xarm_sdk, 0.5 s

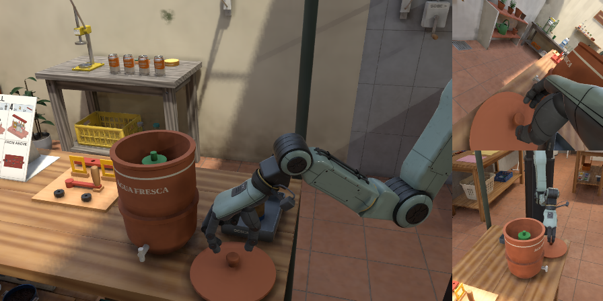R 647 97 96, 0 0 -100, 99 -11 0, 54, tips 20 20 148, 31 93 150, 8 92 150, -13 49 80. Camera 666 775 681, -1 -89 -45, -100 2 -1
arm.set_servo_cartesian([646.6, 97.1, 96.5, 179.9, 0.2, 83.8])
arm.set_gripper_position(395)
arm.move_thumb(19.5, 19.8, 148.4)
arm.move_index(30.8, 92.7, 150.1)
arm.move_middle(8.3, 92.3, 149.6)
arm.move_ring(-13.5, 48.5, 79.8)

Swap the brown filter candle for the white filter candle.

arm.set_servo_cartesian([646.8, 96.2, 57.7, 179.9, 0.2, 83.8])
arm.set_gripper_position(209)
arm.move_thumb(19.6, 33.7, 148.4)
arm.move_index(30.8, 78.9, 150.2)
arm.move_middle(8.3, 79.2, 149.6)
arm.move_ring(-13.5, 48.8, 79.8)
